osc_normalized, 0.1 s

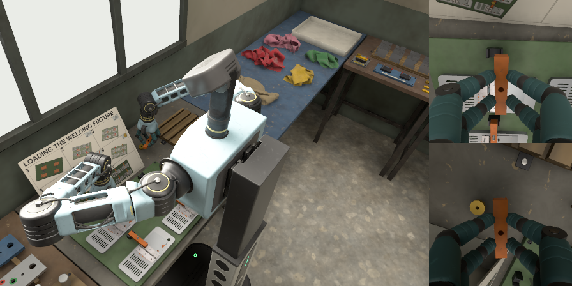R 476 -148 58, 2 0 -100, -95 -31 -2, 11, tips 19 -13 130, 19 14 131, -19 14 131, -19 -13 131. L 359 207 76, 0 0 -100, 2 -100 0, 11, tips 19 14 130, 19 -13 131, -19 -13 131, -19 14 131. Base. Camera -289 628 1139, 34 -62 -70, -82 -57 10

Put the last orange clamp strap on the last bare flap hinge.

[-0.124, 0.100, 0.039, 0.001, 0.000, 0.273, 1.00, 0.000, 0.000, 0.000, 0.000, 0.000, 0.000, 0.000, 0.000, 0.000, 0.000, 0.000, 0.000, 0.000, 0.005, -0.037, 0.000, 0.000, 0.000, 1.00, 0.000, 0.000, 0.000, 0.000, 0.000, 0.000, 0.000, 0.000, 0.000, 0.000, 0.000, 0.000, 0.000, 0.000, 0.000]
